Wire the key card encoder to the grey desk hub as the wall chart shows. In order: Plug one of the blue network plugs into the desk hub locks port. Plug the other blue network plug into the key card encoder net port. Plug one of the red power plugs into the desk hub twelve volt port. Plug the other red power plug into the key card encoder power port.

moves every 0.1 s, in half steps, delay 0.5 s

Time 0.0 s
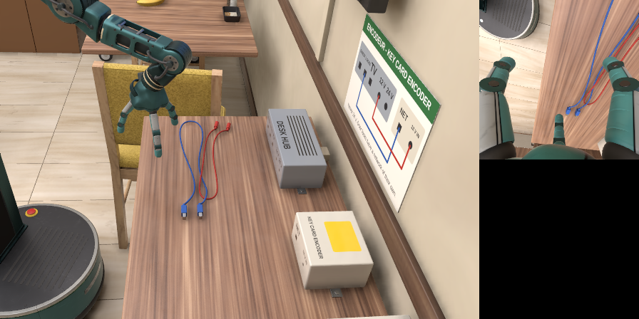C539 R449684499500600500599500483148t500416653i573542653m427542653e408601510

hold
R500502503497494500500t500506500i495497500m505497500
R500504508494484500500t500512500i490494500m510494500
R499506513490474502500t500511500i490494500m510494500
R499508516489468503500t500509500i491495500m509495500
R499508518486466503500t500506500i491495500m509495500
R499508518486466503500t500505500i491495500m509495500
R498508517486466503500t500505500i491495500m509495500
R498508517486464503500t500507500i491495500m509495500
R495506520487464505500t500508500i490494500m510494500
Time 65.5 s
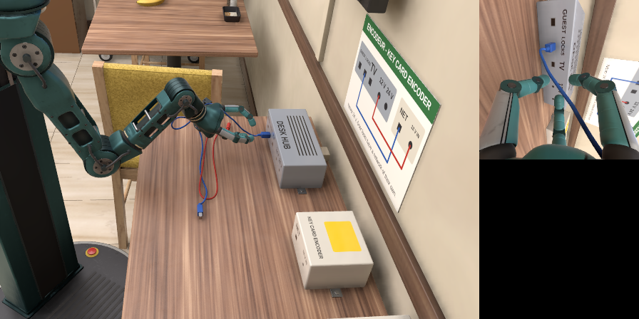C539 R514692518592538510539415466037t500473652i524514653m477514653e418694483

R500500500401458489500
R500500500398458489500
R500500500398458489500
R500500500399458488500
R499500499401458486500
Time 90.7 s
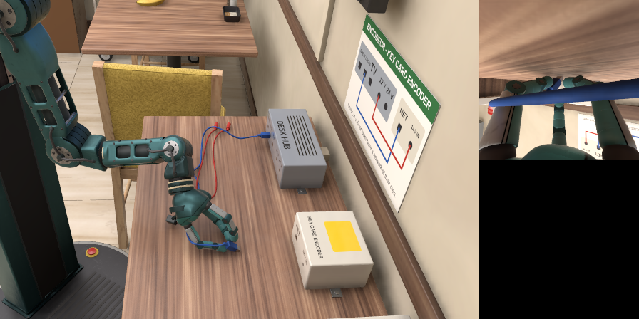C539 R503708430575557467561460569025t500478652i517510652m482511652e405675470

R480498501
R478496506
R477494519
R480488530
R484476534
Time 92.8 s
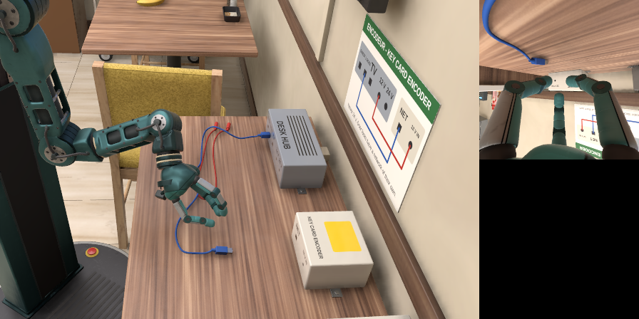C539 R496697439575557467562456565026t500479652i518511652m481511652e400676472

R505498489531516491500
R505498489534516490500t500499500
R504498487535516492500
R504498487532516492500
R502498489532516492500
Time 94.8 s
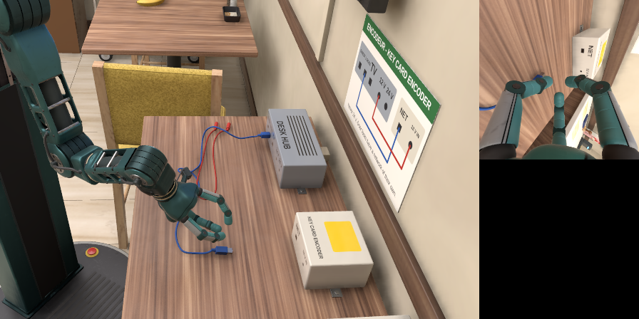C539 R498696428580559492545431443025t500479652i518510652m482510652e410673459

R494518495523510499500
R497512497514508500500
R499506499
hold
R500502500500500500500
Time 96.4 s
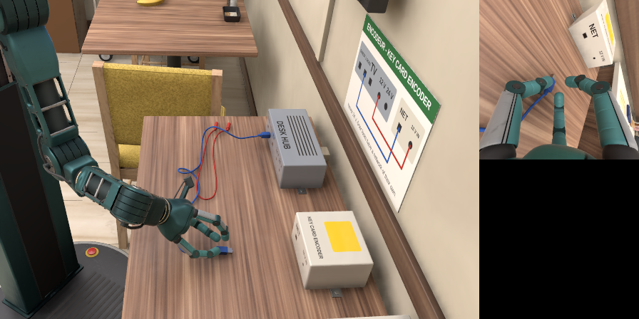C539 R497705425582557500528459413025t500479652i518510652m482510652e409673455

hold
R500500500t500505500i496498500m504498500
hold
Rt500505500i496498500m504498500
Rt500500499i496498500m500500499
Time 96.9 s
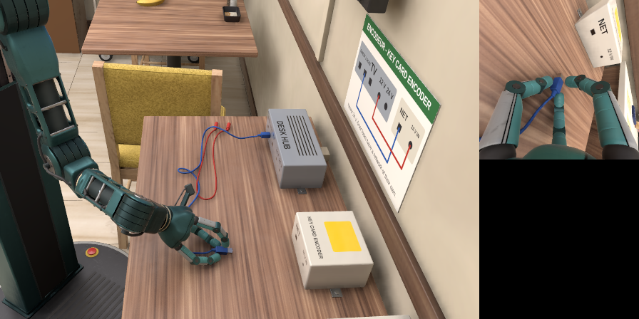C539 R498709425582557500528459413025t500479652i518510652m482510652e408673456

Rt500499500i496498501
Ri496498500
Rt500504498i496498497m505497498
Rt500513494i487492491m515491493
Rt500520490i479488485m523486486
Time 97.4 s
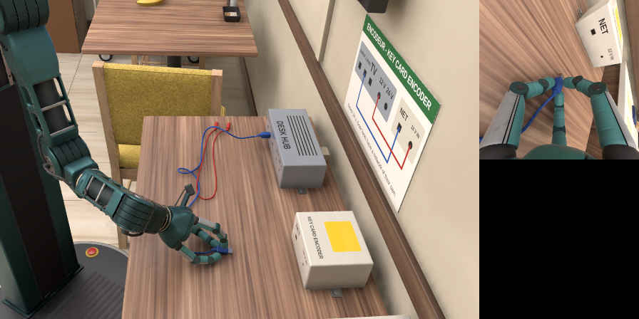C539 R498709425582558500528459413018t500483653i514508652m484509653e408673456

Rt500521489i480489485m524486484
R500496500t500518491i485491490m521488487
R500492500t500515492i495497497m519489488
R500486500t500514493i497498498m517489489
R500478500m517489489
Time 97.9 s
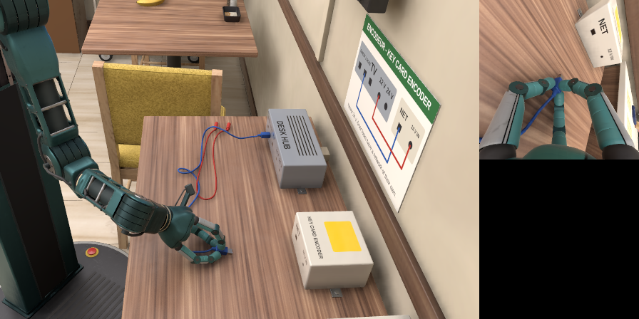C539 R498709425582557500528459413009t500484652i506504649m486508651e408673456

R500476500m517488489
R500476500m517488489
R500480500m517488489
R500486500501500499500i497498499m517487489
R500494500m517487489
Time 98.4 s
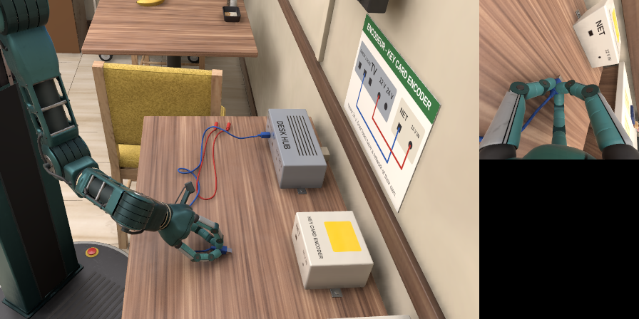C539 R498707425582558500528459413006t500485652i502501647m486508651e408673456

R500498500m517487489
Rm517487488
Rt499514492m517486488
Rt499514492m517486488
R513494501498498496500t499514492i498499499m517486488
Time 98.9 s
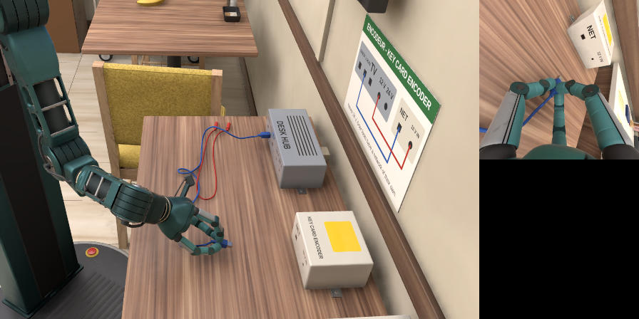C539 R498702425582557500528459413006t500485652i502501647m487508651e409673455

R533480503498496490500t499514493m517485488
R557474507500492486500t499514493m517485488
R575480510499492480500t499514493m517485488
R584492513499492480500t499515492i499499499m517485487
R587500516499492480500t499517491i496498498m519483485
R581508516497494483500t499519490i494497497m521482483
R567516513497496489500t499521488i492496495m524480481
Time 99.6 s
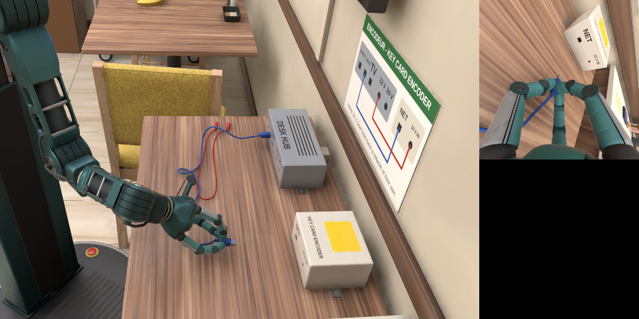C539 R501700425584554501528458414006t500485651i502501647m487508651e410673454

R548518510498498493500t499521488m524480481
R533514506t499521488i493496496m524480480
R521508504t499521488m523480481
R510504501t499515492i501501501m517483487
R503502500t499515492i502501502m516483487
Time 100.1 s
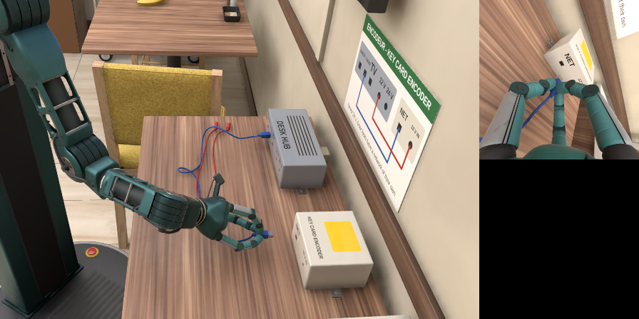C539 R522698429592540506527452416005t500485651i502501647m487508651e421668450

Rt499516492m517483486
Rt499516492m517483486
Rt499516491i499500499m517483486
Rt499517491m518482486
R503500500t499517490i498499498m518482485
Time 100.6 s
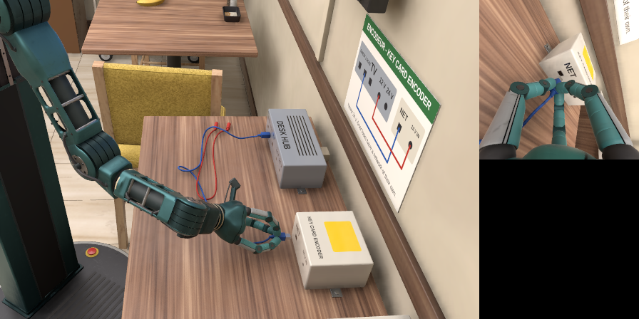C539 R531701430593537507526451417005t500485651i502501647m487508651e427665448

R506502500t499518490m519482485
R510502501501498499500t499518490m519481484
R511502502503498500500t499518490i498498499m519481484
R511502502t499518490m519481484
R510502501t499518490i497498499m520481484
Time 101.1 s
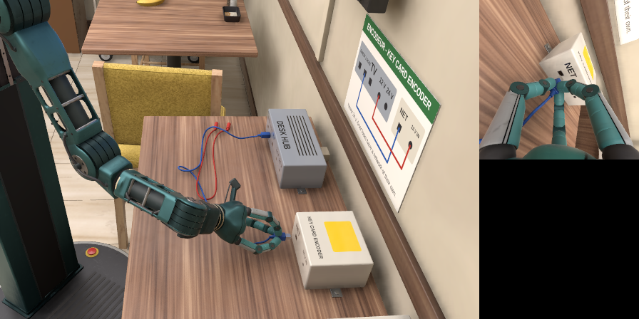C539 R531701430593537507526451417007t500484652i504502649m487507651e427665448

R508500500t499519489i497498498m520480483
R507500501t498519489m520480482
R506500503t498519489i496498498m521480482
R507500501t498519489m520480482
R507500501t498520489i496497498m521479482
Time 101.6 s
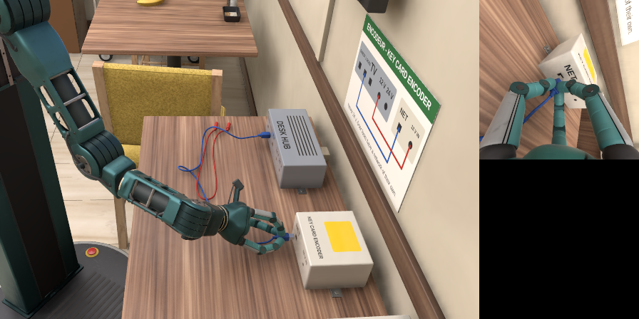C539 R533702431593537508526452416006t500485651i504502649m487507651e430663447

R508498500t498520489i497498498m521479482
R508498500t498521488i496497497m521479481
Rt498521488i497498498m521479481
Rt498521488i497498498m521479481
Rt498521488m521479481
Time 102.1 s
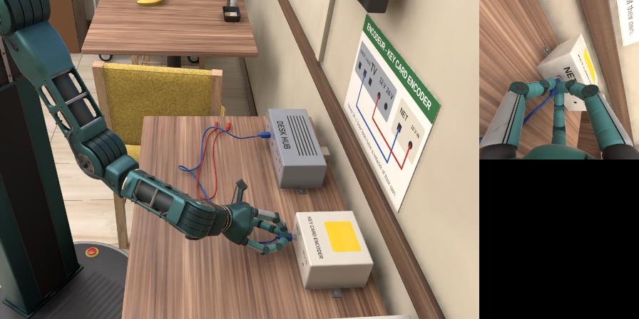C539 R535702431593537508527452416006t500485651i503502648m487507650e431662447

Rt498521488m521478481
R507500498t498528481i490494493m529475471
R508502500t498530480i489493492m531474469
R511502500t498528481i489493492m531474469
R511502500t498527482m529475471
R511502500t498527482m529474471
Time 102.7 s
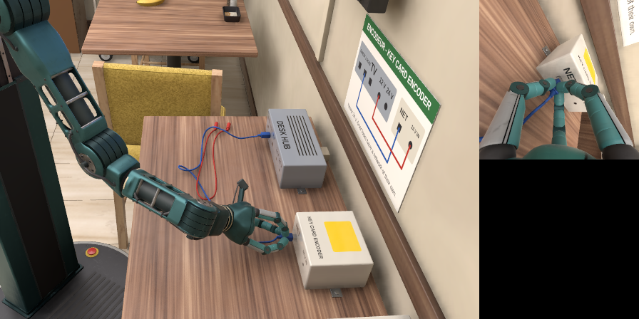C539 R535702431592537508527452416005t500485651i503502648m487507650e432662446

R511502500t498527482i490493493m529474471
R511502500t498527482m529474471
Rt498527482i490494493m529474471
Rt498527482m529474471
Rt498527482i491494494m529474471
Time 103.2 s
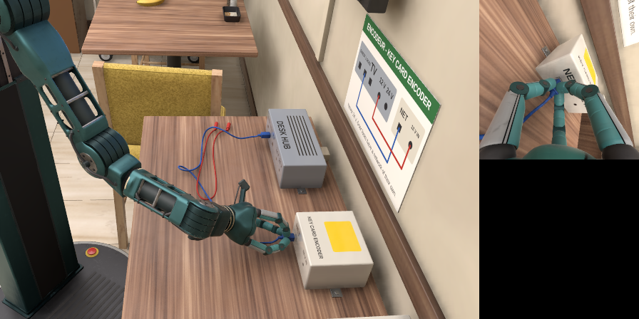C539 R536702431593537508527452416005t500485651i503501648m487507650e433661446

Rt498527482i491494494m529474471
R508502500500500494500t498526484i494496497m527475474
R507504498501500484500t498524485i496497498m525475475
R506504500504500479500t498523486i498498499m524476477
R503502500502500477500t498522486i499498499m523476478
R501500499501500482500t498522487i499498500m523477479
R500498500t498522487i499498499m522477479
R500498500t499511494i499499499m513489491
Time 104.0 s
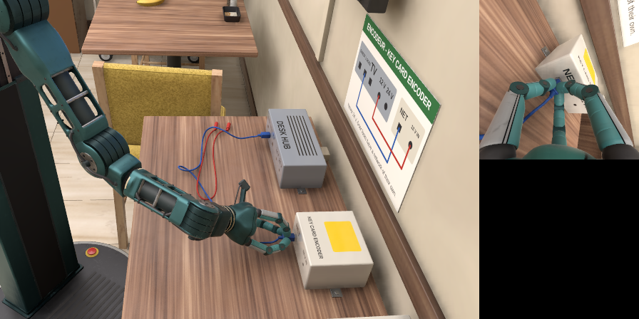C539 R536702431593536508526452416005t500485651i503501648m487507650e433661446

Rt500501500i500500499m501500500
Rt500499500i501500500m499500500
Rt500499500i502501500m499500500
Rt500499499i502501500m499500499
Rt500498499i503502500m499501499
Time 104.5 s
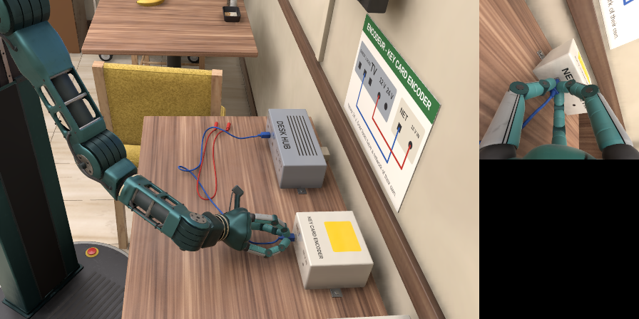C539 R536702431597521509519450416006t500485651i503502649m487507650e431662446

Rt500497499m498501499
Rm498501500
R494502500t500499501i505503502
R487506499i509505503m499501502
R481510496t500500501i510506503
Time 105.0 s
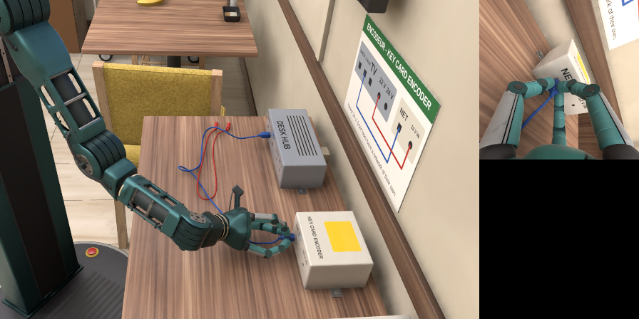C539 R536702431597521509519450416010t500482652i505503648m485509651e431662446

R479512496t500499501m499501502
R480510498i505503502
R486508500
R492506500
hold
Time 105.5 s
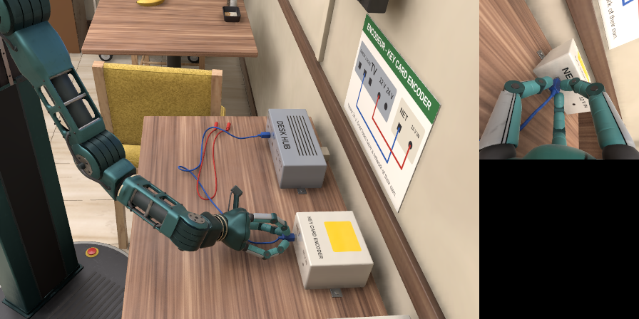C539 R535703431597521509519450416019t500479652i511506650m483510651e430663446

R499500499
hold
hold
hold
R501502501t500505500i495497500m505497500
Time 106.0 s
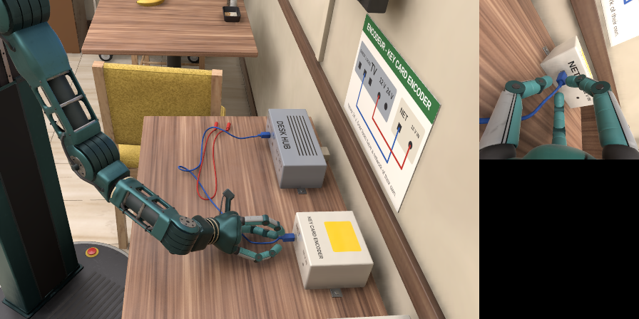C539 R531705430597521509519450416026t500478652i519511653m481511653e427665447

hold
Rt500505500i495497500m505497500
R503500500t500505500i495497500m505497500
Rt500505500i495497500m505497500
R503500500t500505500i495497500m505497500
R504500501t500505500i495497500m505497500
R507498501t500505500i494497499m506497499
